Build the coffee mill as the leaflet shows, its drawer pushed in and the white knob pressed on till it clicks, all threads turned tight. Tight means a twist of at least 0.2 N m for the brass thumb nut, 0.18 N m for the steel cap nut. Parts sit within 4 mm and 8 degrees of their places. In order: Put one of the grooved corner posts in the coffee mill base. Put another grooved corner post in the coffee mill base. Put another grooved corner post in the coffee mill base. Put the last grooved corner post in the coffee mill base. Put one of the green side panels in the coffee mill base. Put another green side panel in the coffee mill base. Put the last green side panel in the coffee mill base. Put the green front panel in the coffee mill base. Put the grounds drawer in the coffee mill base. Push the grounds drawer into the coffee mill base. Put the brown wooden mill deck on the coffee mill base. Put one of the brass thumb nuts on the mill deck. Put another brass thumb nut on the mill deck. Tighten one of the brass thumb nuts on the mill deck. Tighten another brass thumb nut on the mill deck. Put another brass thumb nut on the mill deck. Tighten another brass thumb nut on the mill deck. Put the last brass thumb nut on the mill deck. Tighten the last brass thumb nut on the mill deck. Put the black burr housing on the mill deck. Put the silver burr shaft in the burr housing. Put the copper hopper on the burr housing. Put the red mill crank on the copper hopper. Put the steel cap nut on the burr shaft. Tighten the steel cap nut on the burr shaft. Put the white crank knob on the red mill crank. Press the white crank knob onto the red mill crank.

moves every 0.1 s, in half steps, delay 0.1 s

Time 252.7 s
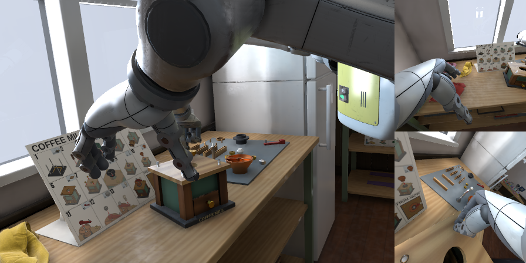C513 R488576521500600500536500593000t516536634i520547633m507548568r489546561e516480557 L483530356508586551594510468104t509510633i525388635m506387635r489387631e586516310

Rm500499504r500499503
Rt501505499i499505501
Rr500500502
R502498503500500500500t501504498m500500501r500500501
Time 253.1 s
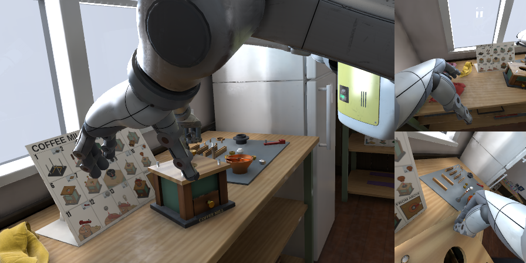C513 R488576521500600500537500593000t516536634i520548633m507547573r489545564e516481556 L483530356508586551594510468104t509510633i525388635m506387635r489387631e586516310

Ri500505501
Rt501504499i500505501
Ri500505501
Ri500506501
Rt500502499i499508502m500500501r500500501
R503498505499496503500t499495500i498518504m500500503r500499503
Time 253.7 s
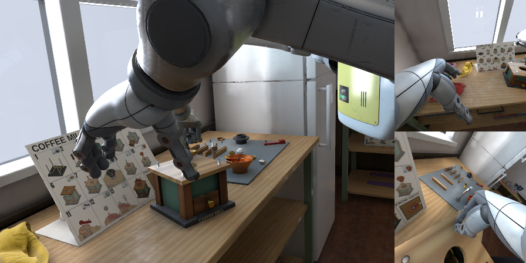C513 R488576520501600500537500593000t516536634i520548633m507547573r489545565e516481556 L483530356508586551594510468104t509510633i525388635m506387635r489387631e586516310

R502498506499494503500t498489500i497527503m500500506r500499505
Rt498489500i497533503m500500506r500499505
R506502508500468500500i497533500
R509502511500424500500t500498500i496534502
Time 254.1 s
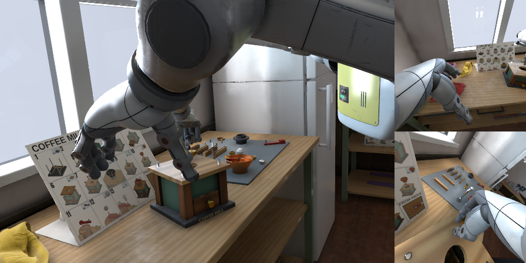C513 R487576520499600500533500594010t514525634i520555631m507547580r489543571e516480556 L483530356508586551594510468104t509510633i525388635m506387635r489387631e586516310

R512502511500396500500i495533502
R511500509500388500500i495524501
R504498502500416500500t500501500i499499501e517470518
R499498498500460500500i501489502
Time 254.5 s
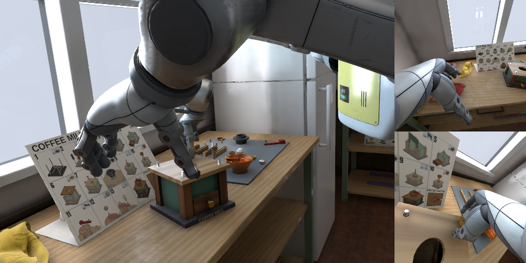C513 R489576522500600500463500593028t514525634i514590633m507547581r489543571e520474560 L483530357508586550594510468104t509510633i525388635m506387635r489387631e586516310

Ri502487502
Ri501492501
hold
Rt500498500
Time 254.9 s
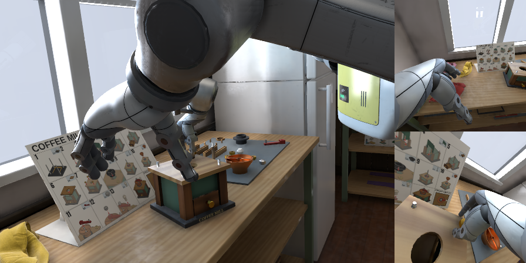C513 R488576521500600500454500589021t514525634i516577636m507547581r489543571e521472561 L483530356508586551594510468104t509510633i525388635m506387635r489387631e585516310

Rt500501500i500496500
Rt501504500i500494500
Ri500494500
Rt500504500i500494500
